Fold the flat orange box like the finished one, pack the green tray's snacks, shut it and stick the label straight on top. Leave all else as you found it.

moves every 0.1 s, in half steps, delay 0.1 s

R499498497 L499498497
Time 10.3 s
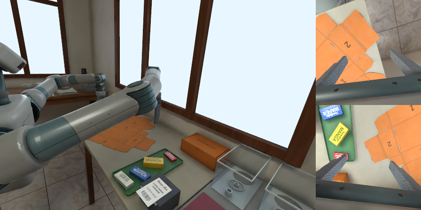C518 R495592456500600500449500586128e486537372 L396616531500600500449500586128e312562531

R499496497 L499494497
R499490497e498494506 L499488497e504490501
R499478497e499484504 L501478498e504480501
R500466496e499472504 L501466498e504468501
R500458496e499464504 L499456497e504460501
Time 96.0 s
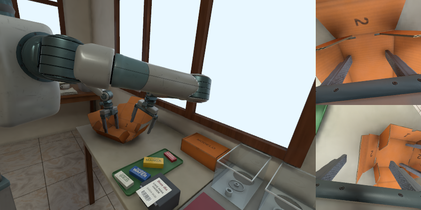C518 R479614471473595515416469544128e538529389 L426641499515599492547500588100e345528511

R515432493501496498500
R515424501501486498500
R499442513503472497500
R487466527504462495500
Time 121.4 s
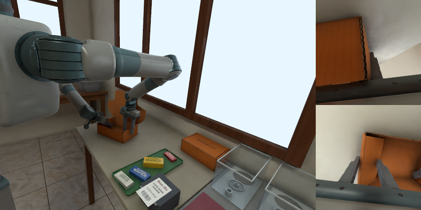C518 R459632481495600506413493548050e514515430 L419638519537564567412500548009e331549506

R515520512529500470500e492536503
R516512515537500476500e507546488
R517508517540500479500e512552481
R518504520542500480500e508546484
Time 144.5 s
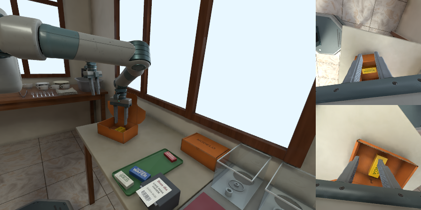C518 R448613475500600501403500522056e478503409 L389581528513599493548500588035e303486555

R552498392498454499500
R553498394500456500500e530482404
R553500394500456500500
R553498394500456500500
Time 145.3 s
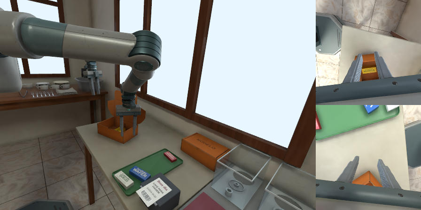C518 R468613436500600500406500466056e488500366 L389581528512599493548500588035e303486555

R551498395500454500500e494510380
R552498393498456499500
R551498395498456499500
R553498396500456500500e479506393
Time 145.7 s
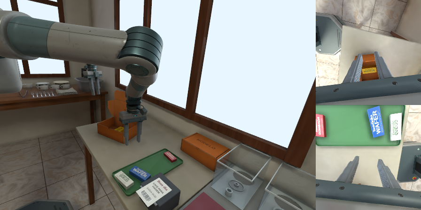C518 R476613419500600500417500444056e487501350 L389581528512599493548500588035e303486555

R553498396500456500500e474510396
R553498394500456500500e470506399
R549498399498458499500e470496409
R533498431500470500500e480496445
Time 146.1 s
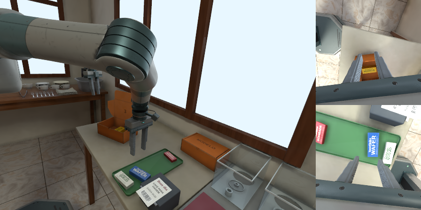C518 R485613401500600500435500424056e483502330 L389580528512599493548500588035e303486555

R514498465
R502498490499494497500
R498498499499498497500
hold
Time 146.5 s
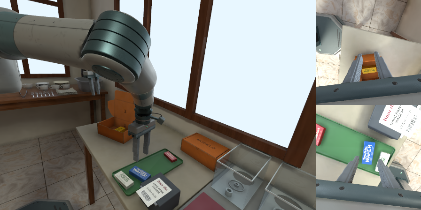C518 R489613394500600500443500418056e480501322 L389581528512599493548500588035e303486555

R497504501500500500513
R498538499
R498578499
R498606499e511554543
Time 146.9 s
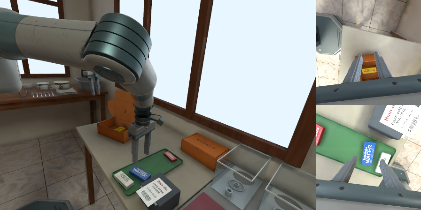C518 R489617395500600500443500418069e480502323 L389580528512599493548500588035e303486555

R500612500
R498598499
R498578499
R496546499
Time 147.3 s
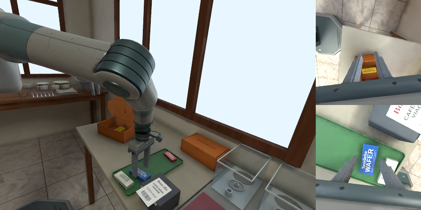C518 R489636395500600500443499418069e482511330 L389581528512599493548500588035e303486555

hold
hold
hold
hold
hold
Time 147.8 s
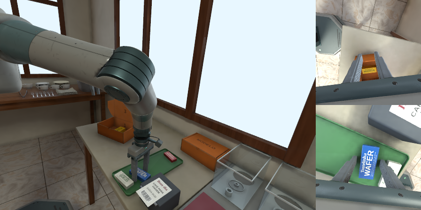C518 R489640395500600500443500418069e482514333 L389581528512599493548500588035e303486555

hold
R497498501
hold
hold
R498496499500500500473
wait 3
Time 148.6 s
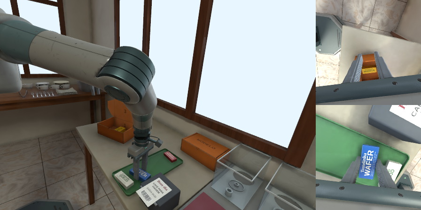C518 R489640395500600500443500418044e482514333 L389581528512599493548500588035e303486555

hold
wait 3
R497456501
R497414501
R496382505
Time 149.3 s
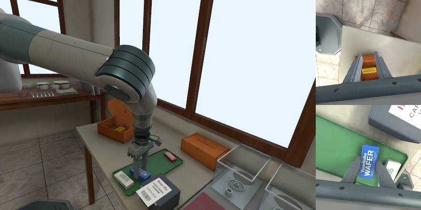C518 R489636395500600500443500418043e482513332 L389581528512599493548500588035e303486555

R490380509500504500500
R477394532500512500500e502460494
R461414556500524500500
R450446581500532500500
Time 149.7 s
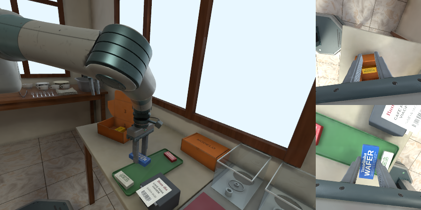C518 R487617398500600501439501420043e480506325 L389580528512599493548500588035e303486555

R440474595497538501500
R435490602499540502500
R433498603500540500500
R433498603500542500500e520516617
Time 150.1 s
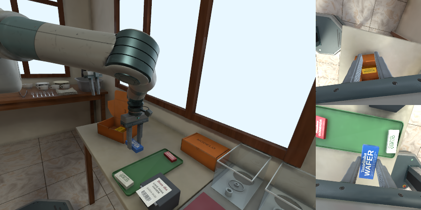C518 R477612415500600500423500436043e485505337 L389581528512599493548500588035e303486555

R433500603500542500500
R434498605502542501500
R435500603502540501500
R435500603500540500500
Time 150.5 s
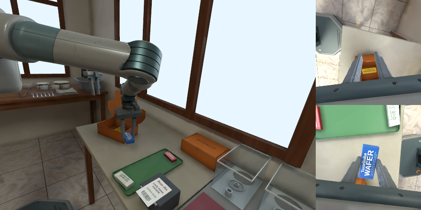C518 R466612433500600500410500457043e488508357 L389581528512599493548500588035e303486555

R435500603500542500500e491524619
R435498603500542500500e486518621
R433498603502542501500
R433498603502542501500
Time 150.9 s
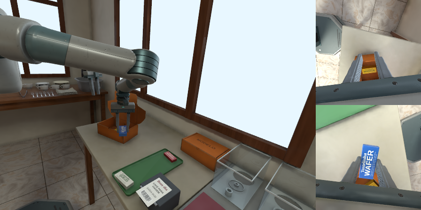C518 R455613451500600499402500481043e487512377 L389581528512599493548500588035e303486555

R435500602500542500500
R435500602500542500500
R435500602501540498500
R433498603503540499500e452518608
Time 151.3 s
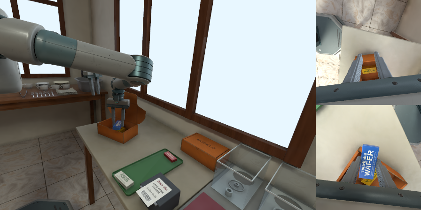C518 R444613470500600499400500507043e482516396 L389581528512599493548500588035e303486555

R433498603503540499500
R435498602502542501500
R436502600502542501500
R441514593502538501500
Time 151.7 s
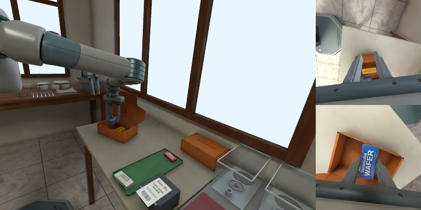C518 R433613488500600499405500531043e473520415 L389581529512599493548500588035e303486555

R448526581500532500500e436528578
R467522552501522498500
R484510524503510499500
hold
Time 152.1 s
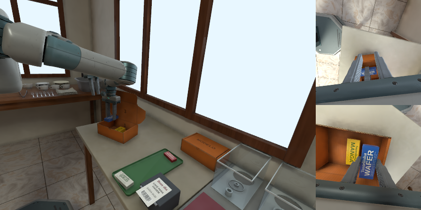C518 R424617502500600499412500548043e462524429 L388581529513599493548500588035e303486555

hold
hold
hold
hold
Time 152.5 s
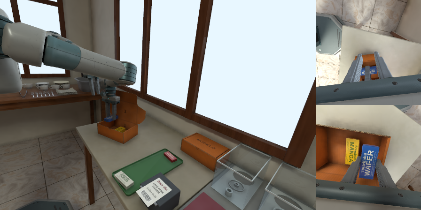C518 R425617501500600500412500548043e462524429 L389581528512599493548500588035e303486555

hold
R501500498
hold
hold
